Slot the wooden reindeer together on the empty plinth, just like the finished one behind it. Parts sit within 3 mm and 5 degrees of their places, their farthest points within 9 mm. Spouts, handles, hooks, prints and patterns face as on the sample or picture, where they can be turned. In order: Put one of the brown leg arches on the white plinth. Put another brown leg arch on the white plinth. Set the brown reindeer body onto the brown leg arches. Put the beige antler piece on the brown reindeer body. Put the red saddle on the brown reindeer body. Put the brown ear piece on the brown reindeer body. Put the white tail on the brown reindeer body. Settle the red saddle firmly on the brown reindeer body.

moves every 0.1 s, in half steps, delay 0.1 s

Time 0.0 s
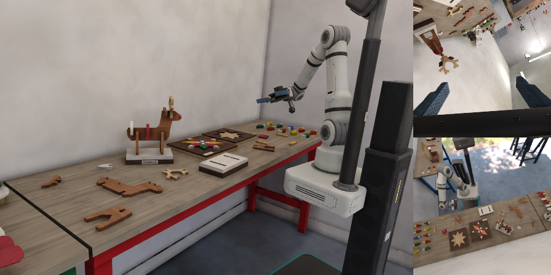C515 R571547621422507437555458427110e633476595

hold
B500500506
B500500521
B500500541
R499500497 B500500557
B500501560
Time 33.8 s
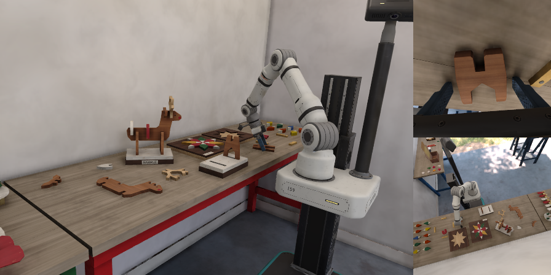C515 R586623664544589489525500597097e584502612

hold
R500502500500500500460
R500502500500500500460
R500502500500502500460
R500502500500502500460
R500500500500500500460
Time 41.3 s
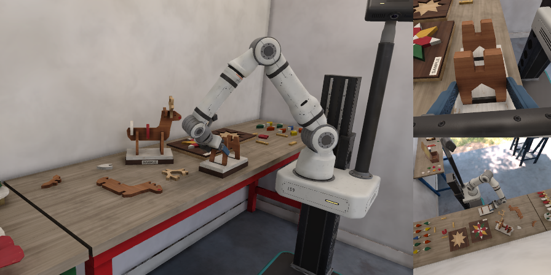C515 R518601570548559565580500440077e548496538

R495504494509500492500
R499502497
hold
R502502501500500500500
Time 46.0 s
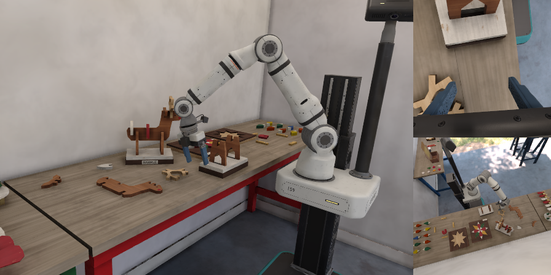C515 R493607542524597500572482433081e552492545

R462504467469508526500
R458506468471510526500
R456506467473510527495
R450506467473510527500
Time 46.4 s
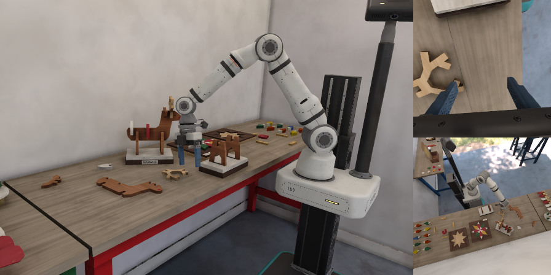C515 R485608536506597478571480432076e553492547

R446504466474510529497
R443504463476512530500
R437504459477512533500
R430502455479510533500
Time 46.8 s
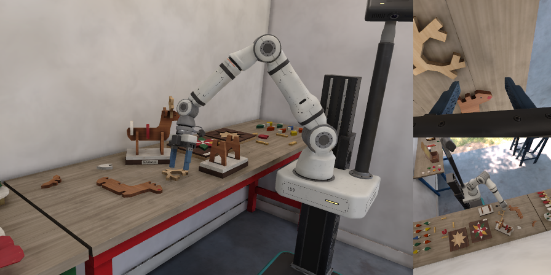C515 R474609529485591462569483430072e551493548

R425500453481510534500
R421498450482508536500
R421496450484506537497
R426496456489504536500
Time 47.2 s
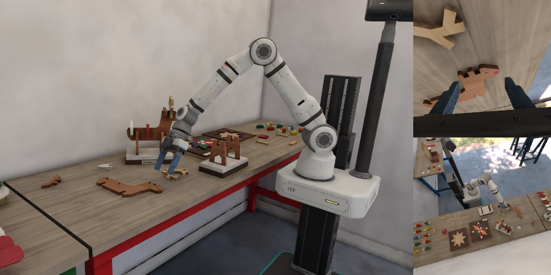C515 R459609520462580453568490428072e546497546

R434496462490504532500
R452498474494504525500
R467496485497504516500
R483498493498502508500
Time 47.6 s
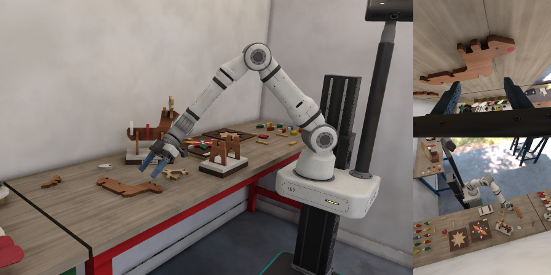C515 R447609513446568451567499426069e542501544

hold
hold
hold
hold
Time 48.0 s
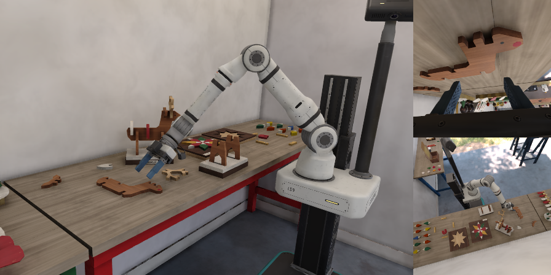C515 R446609513445567450567500426069e542501544

hold
R497508495
R494520492
R492538487
R489550488
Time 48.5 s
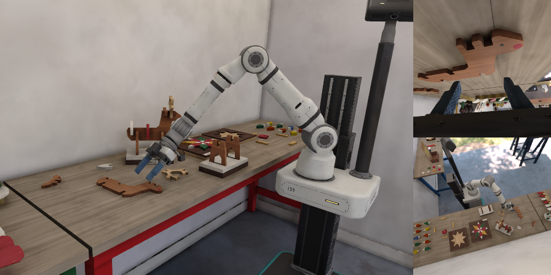C515 R445613511445567450567500426069e539504543

R492550491
R495544494
R499528497
R500516500
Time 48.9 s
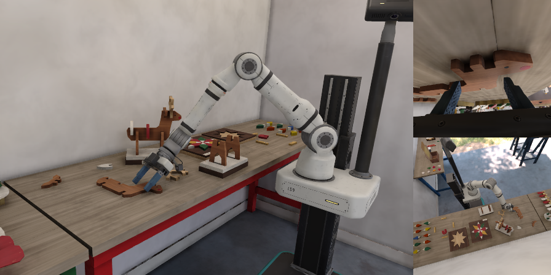C515 R444622510445567450567500426069e534510542

hold
hold
R500500500
R500500500500498500460
R500500500500498500460
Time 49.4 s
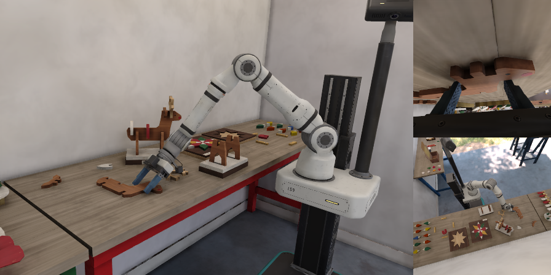C515 R444622510445567450567500426069e534510542

R500498500500500500460
R500498500500500500460
R500500500500500500460
R500500500500500500460
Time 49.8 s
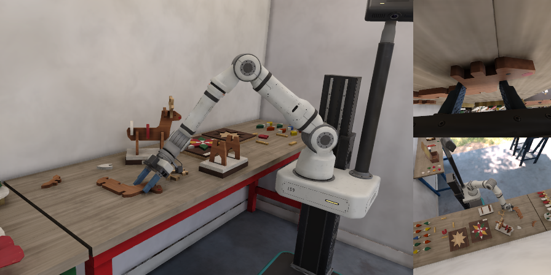C515 R444622510445567450568500426052e534510542

R500500500500500500490
R500500500500500500490
R500498500500500500490
R500494500
R500486500
R500474500
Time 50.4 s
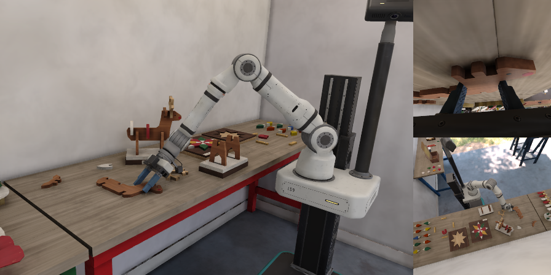C515 R444622510445567450567500426051e535509542

R500462500
R500454500
R502458501
R502468501
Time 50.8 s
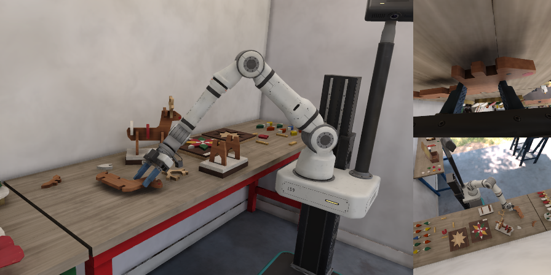C515 R444614510445567450567500426051e538505542

R500482500
hold
hold
R500498500
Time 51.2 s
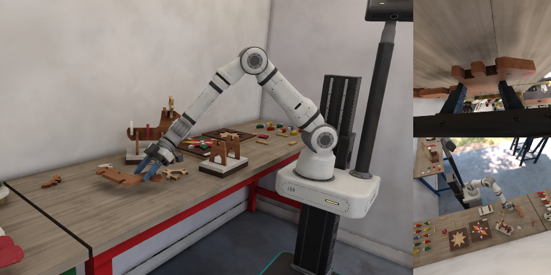C515 R444611510445567450567500426051e540504542

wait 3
R506494500504498501500
R513486498508494502500
R526472498514490502500
R534462498518484502500
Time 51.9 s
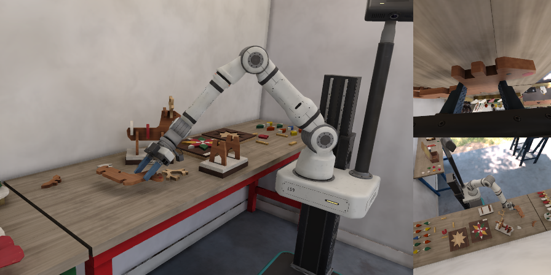C515 R446609510446569451570504429051e542501542

R543452497525480502500
R549446499527478502500
R551440499529478503500
R552438502530478505500
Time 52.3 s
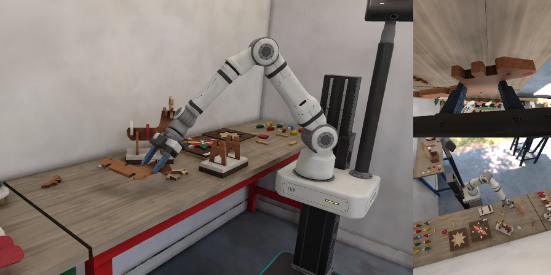C515 R454600509451575456578515439051e553492541

R550436501530478505500
R550438501530478505500
R548440501530476505500
R546444500529476507500
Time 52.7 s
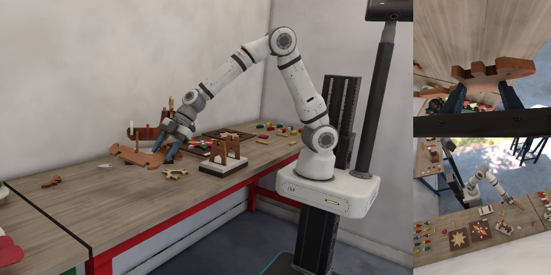C515 R464587510454582465585529457051e567483540

R544448501529476507500
R541456504530478505500
R534466505528480505500
R525474506523482505500
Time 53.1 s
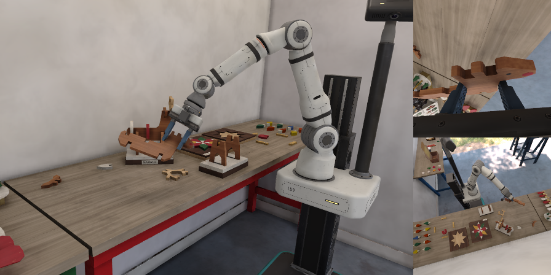C515 R472577510456586474589539478051e578478539

R517482505516486503500
R511488504510492503500
R504494501506496502500
hold
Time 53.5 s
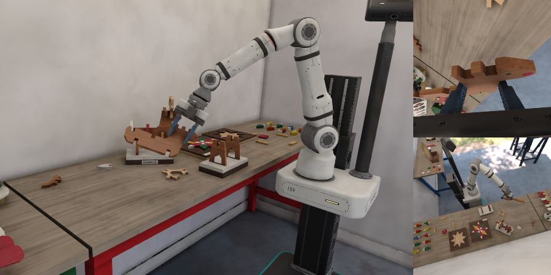C515 R476574511455587479589543490051e582477539

R500500500
hold
hold
B500500495
B500500481
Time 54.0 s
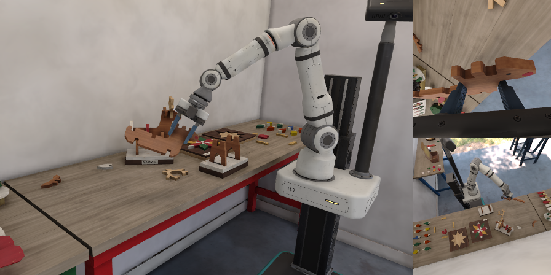C515 R476574511455587480590543490051e581477539

R499498502 B500500460
B500500440
R499500504 B500500428
B500499426
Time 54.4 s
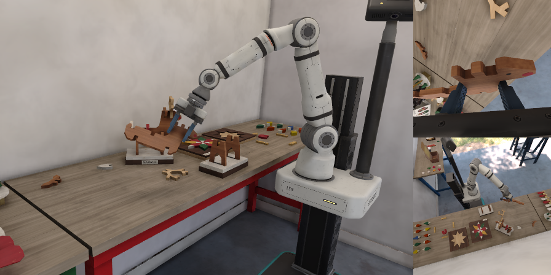C515 R473574522454587483589543484051e580477543

B501499436
B501498455
B497498475
R501500498 B489498488
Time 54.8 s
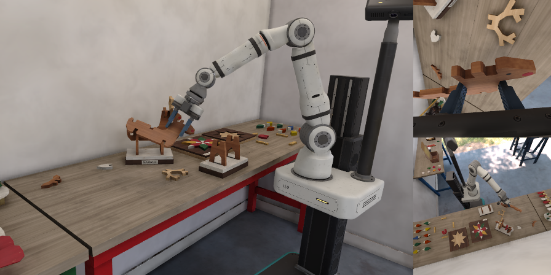C515 R470574539453587488586543474051e579477547

R503498499 B479498497
B470497502
B462497508
B454498511
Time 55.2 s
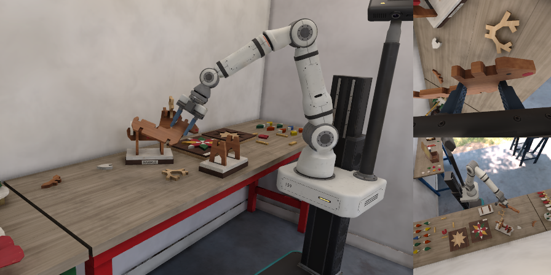C515 R476574543453587488586543474051e587477554

R502498501 B448498514
B443498518
B440498521
R501500498 B438498522
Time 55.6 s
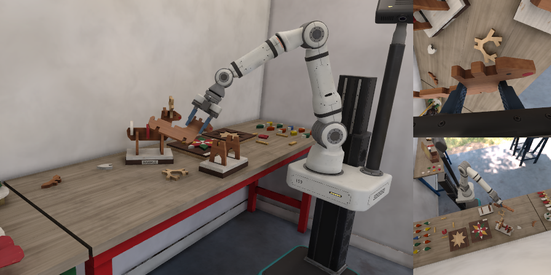C515 R493574552453587487587543478051e604477567

B438499523
B439499523
B442499522
B448499521
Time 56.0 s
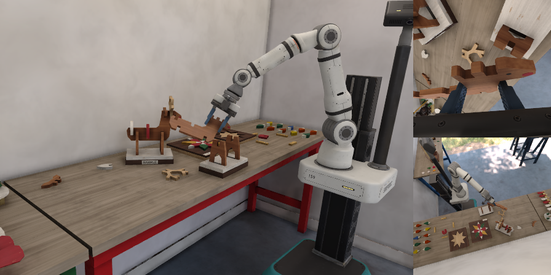C515 R511574562454587484588544482051e621477583

B454499518
R498500499 B462499515
B470499510
B479499505
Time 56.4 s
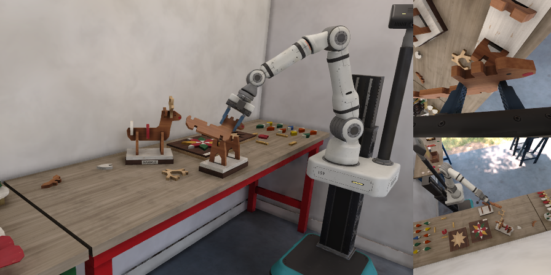C515 R525574567455587482589544487051e633477593

B488499501
hold
hold
R500500500
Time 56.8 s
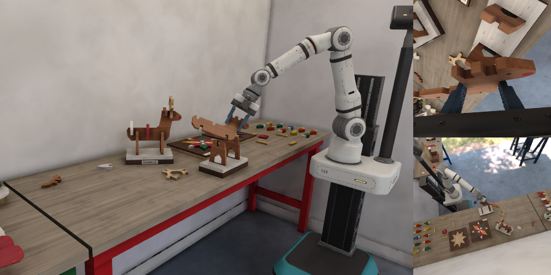C515 R528574569455587481589543487051e635477595

hold
hold
hold
R504496501504498501500 B500500500
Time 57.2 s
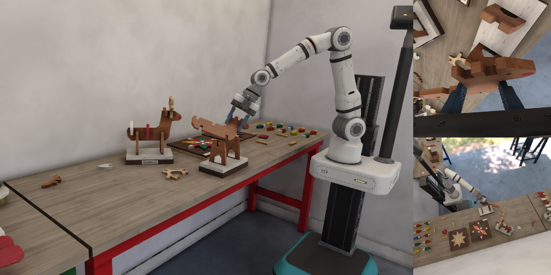C515 R528574570455587481589543487051e635477595

R510492503508494502500
R515484505515488507500
R519478506522482509500
R520476510528480511500
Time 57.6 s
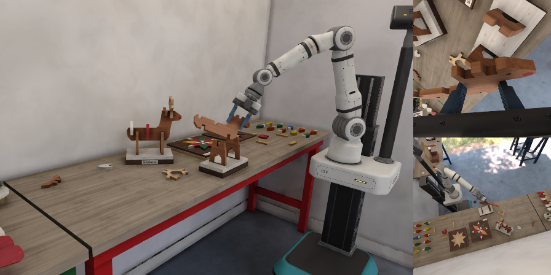C515 R531571570453587486588547498051e639476595

R517478514531478510500
R512482514531476510500
R506486514531476508500
R504490514533478508500
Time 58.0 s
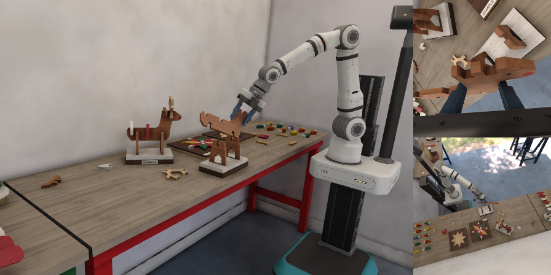C515 R533568573449586496583551523051e644475595

R504494514534478506500
R505494512534478506500
R505494512534480505500
R503496509536480505500
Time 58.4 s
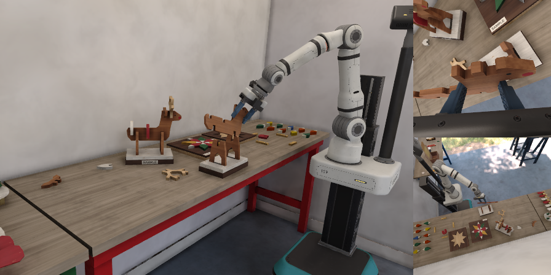C515 R534567576445583508576546547051e646474594

R501496509536480505500
R499498508535480503500
R498500508535480503500
R496502505533480502500
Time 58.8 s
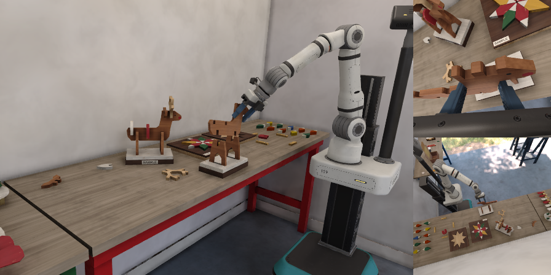C515 R534566577441578520567533567051e645474593

R494502505530482503500
R494502505523486501500
R495502503515490500500
hold
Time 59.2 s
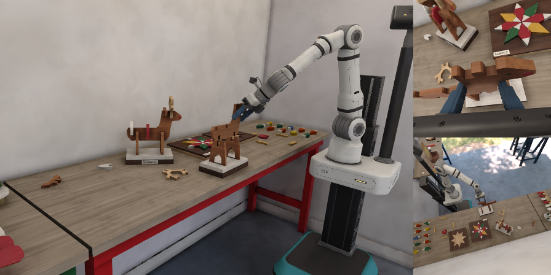C515 R533567578438574526559522578051e644475592

R500500500502498501500
hold
hold
hold
R503500509
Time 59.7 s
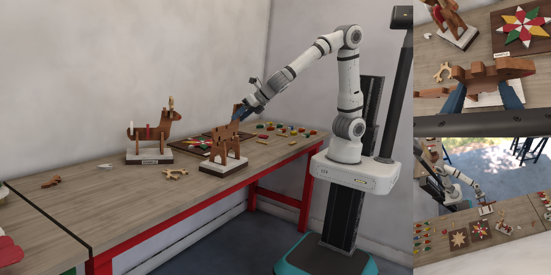C515 R533567578438573527558521579051e644475592

R504500520
R505500537
R506502548
R506504554
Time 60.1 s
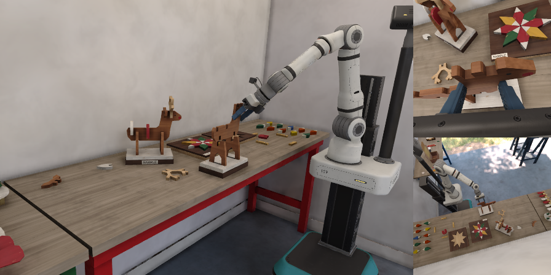C515 R534567583437573526558521579051e646474594

R506504552502500501500
R506506540
R503508524
R503514511
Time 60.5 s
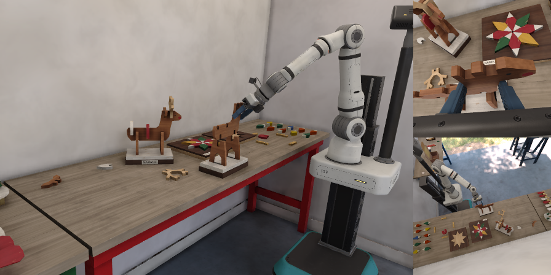C515 R535569592437573527558521579051e647474596

R501518504
R500522500
R499522497
R500518500
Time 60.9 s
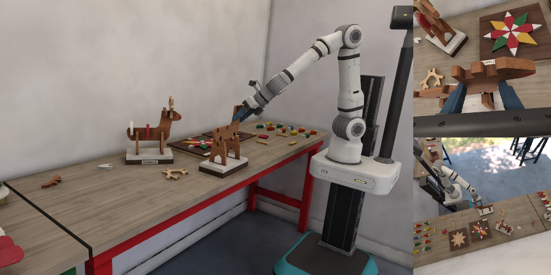C515 R535572593437573527558521579051e645474595

R499520497
R497518497
hold
hold
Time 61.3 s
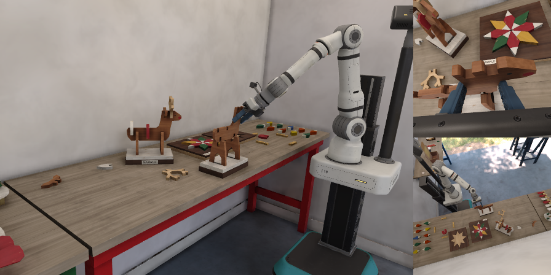C515 R535573593436572527558522579051e645474595

hold
R497512497502500494500
hold
hold
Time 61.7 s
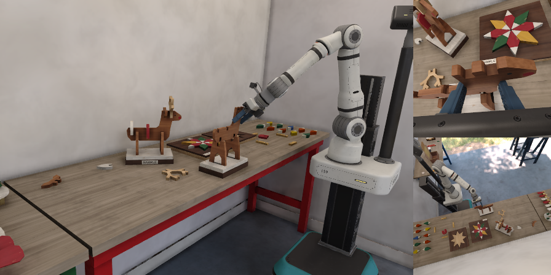C515 R536573593436572527558522578051e645474595

hold
R498510499
R500506500
R500504500
R502502501501498496516
